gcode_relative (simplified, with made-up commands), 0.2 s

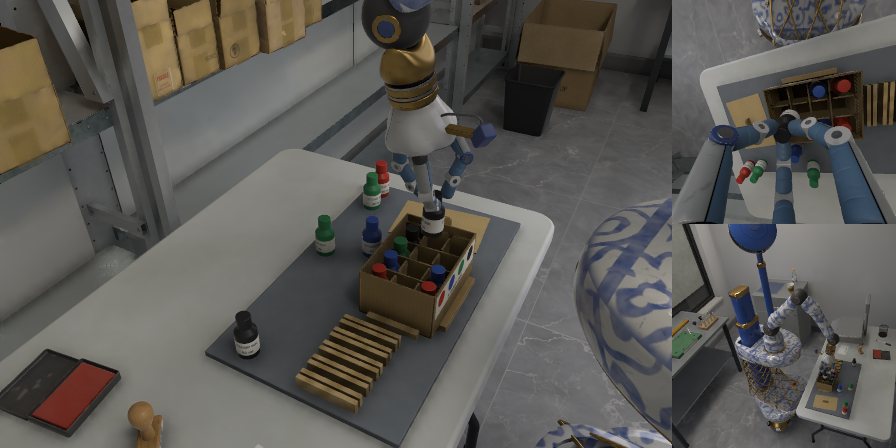R 441 22 724, -13 -22 -97, 48 84 -25, 15, tips 0 -17 145, 12 7 145, -14 8 145. Base. Camera 90 579 1147, 56 -59 -59, -73 -68 -3

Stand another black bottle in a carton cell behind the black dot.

G91 G1 X-17.2 Y-17.8 Z-3.1 A0.5 B-0.1 C0.1 S0.2
